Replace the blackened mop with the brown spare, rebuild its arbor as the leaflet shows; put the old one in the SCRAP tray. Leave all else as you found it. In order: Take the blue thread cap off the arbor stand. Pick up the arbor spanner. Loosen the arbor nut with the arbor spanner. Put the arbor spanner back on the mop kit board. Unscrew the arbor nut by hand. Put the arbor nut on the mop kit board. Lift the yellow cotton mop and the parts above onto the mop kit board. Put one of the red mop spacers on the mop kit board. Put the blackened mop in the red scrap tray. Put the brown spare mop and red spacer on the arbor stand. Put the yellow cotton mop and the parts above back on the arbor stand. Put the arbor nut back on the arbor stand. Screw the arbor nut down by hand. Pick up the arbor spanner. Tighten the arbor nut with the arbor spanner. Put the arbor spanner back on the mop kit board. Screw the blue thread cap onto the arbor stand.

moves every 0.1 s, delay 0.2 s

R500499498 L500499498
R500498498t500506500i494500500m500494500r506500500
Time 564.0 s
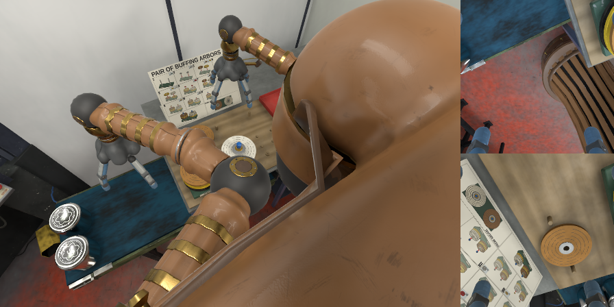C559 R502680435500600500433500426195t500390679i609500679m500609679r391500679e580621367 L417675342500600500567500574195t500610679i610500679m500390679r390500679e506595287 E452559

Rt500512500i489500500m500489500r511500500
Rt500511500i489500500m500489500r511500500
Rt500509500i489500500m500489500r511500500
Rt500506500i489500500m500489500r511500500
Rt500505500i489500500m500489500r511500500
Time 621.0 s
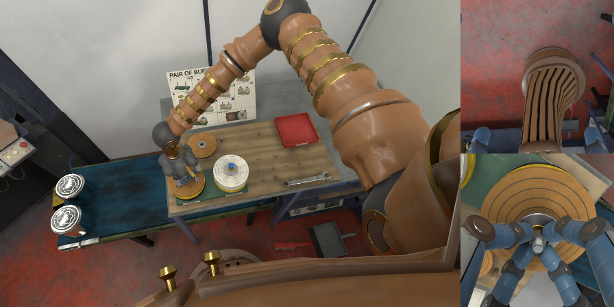C560 R456707343501600501400501509018t500480678i520501678m498518677r484498676e535574371 L347658168500600500421500561195t500610679i610500679m500390679r390500679e344598270 E483560

R501500499500550500500t500499499r500499499
R501500498500550500500r501499499
R501499499500549500500e511522497
R502499499500549500500t500501500i499500500
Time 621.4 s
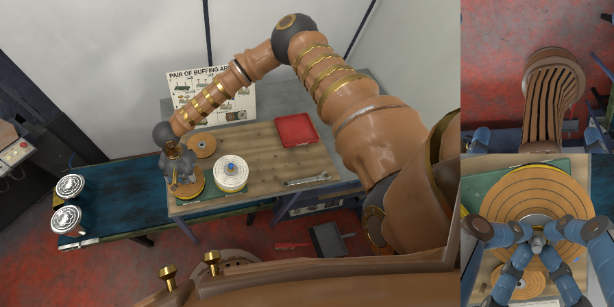C560 R456707342501600500433501574021t500479678i522501678m498519677r482498677e540583370 L347658168500600500421500561195t500610679i610500679m500390679r390500679e344599270 E483560

R502500499501549500500r502499499
R501500499501549500500r503499499
R501500499500549500500
R500499499501549501500e511523494
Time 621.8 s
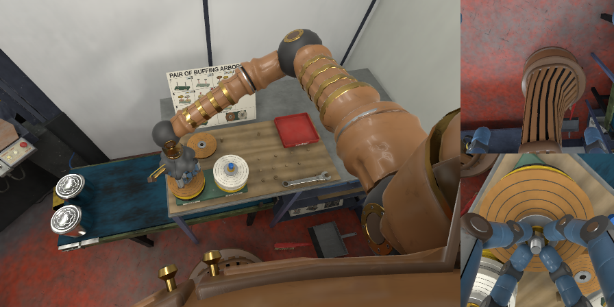C560 R456707342501600500503500600021t500479677i522501678m498519677r481499677e546591369 L347658168500600500421500561195t500610679i610500679m500390679r390500679e344598270 E483560

R501500499501549500500r504499498
R501500499500549500500
R501499499500549500500e510524491
R501500500501549500500
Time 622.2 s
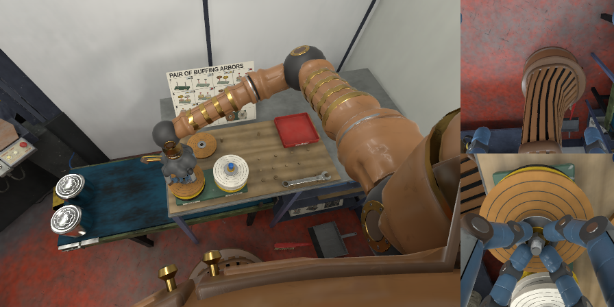C560 R456707342501600499571500571021t500479677i521501678m498520677r481498677e550601367 L347658168500600500421500561195t500610679i610500679m500390679r390500679e344598270 E483560

R501500500501550500500r505499498
R501500500501551500500r505500498e508527487
R501500499501551500500
R502500499501551500500m500499499
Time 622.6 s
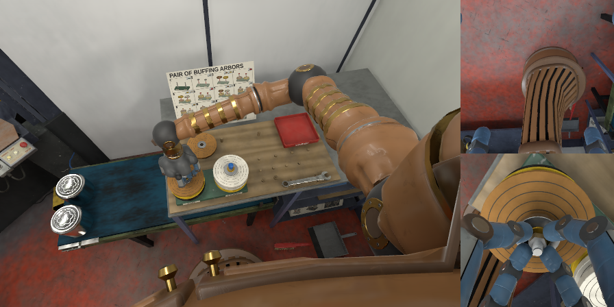C560 R456707342500600499600500502021t500479677i521501678m498520677r482497676e555611363 L347658168500600500421500561195t500610679i610500679m500390679r390500679e344598270 E483560

R502499499501551500500r504499498
R501500500500551500500
R501500500500547500500e501521486
R502500500501543499500
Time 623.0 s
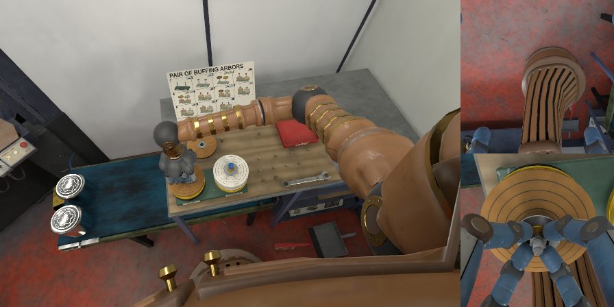C560 R456707342500600500572500430021t500479677i521501678m498520677r483499676e559623356 L347658168500600500421500561195t500610679i610500679m500390679r390500679e344599270 E483560

R502500499501544499500r503500498
R502500499501549500500
R502500499501553500500m499499500r502500498
R502500499500554500500
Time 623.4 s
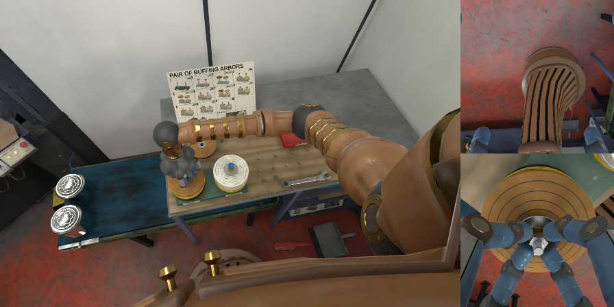C560 R456707342500600500509500400022t500479677i521501678m499521677r484498676e560633349 L347658168500600500421500561195t500610679i610500679m500390679r390500679e344598270 E483560

R502500499500554500500
R502500499501554499500
R501500498501543499500r502499499
R501500498501521500500
